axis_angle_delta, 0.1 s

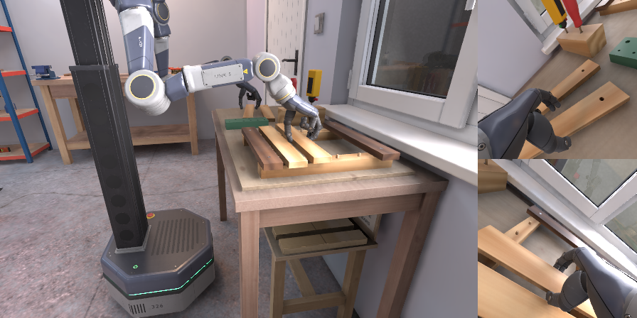R 534 -352 830, 2 3 -100, 100 0 2, 43, tips 14 17 124, 23 74 125, 6 75 125, -10 43 56, -22 42 51. L 491 240 814, 0 0 -100, -98 22 0, 60, tips 15 -9 125, 24 -84 125, 6 -84 126, -10 -40 66, -22 -39 60. Base. Camera 249 -1036 1065, 13 91 -39, 99 -15 -2

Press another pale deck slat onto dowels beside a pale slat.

right position: 0.0 0.0 0.0; rotation: 0.29 0.74 -0.61 0.2; gripper: 2.8; thumb: 0.1 1.0 -0.1; index: 0.0 -0.5 -0.1; middle: 0.0 -0.5 -0.1; ring: 0.0 0.0 0.0; little: 0.0 0.0 0.0
left position: 0.0 0.0 0.0; gripper: 6.1; thumb: 0.0 0.0 0.0; index: 0.0 0.0 0.0; middle: 0.0 0.0 0.0; ring: 0.0 0.0 0.0; little: 0.0 0.0 0.0
base: 0.0 0.0 0.0
